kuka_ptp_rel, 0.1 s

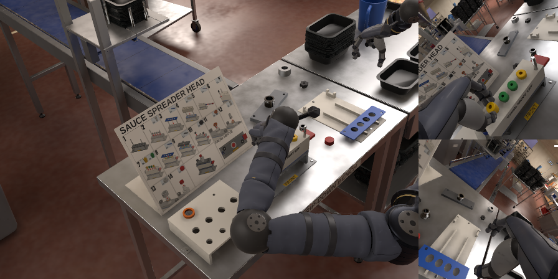R joints 133 74 -96 116 89 -90 45, 459 -341 246, 0 0 -100, 100 -8 0, 70, tips 15 4 125, 24 89 126, 6 89 126, -10 41 66, -21 39 60. L joints 105 48 -85 116 80 -73 48, 508 118 150, -1 -2 -100, -91 41 0, 16, tips 15 -31 124, 24 -62 126, 6 -62 125, -10 -43 56, -22 -41 51. Torso joints 625. Base. Camera -92 907 1070, 56 -51 -66, -73 -68 -9

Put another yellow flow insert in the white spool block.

R: GRIP(70.8)
L: PTP_REL {A1 -0.31, A2 0.04, A3 -0.12, A4 0.13, A5 -0.37, A6 0.21, A7 0.12}
L: GRIP(1.7)
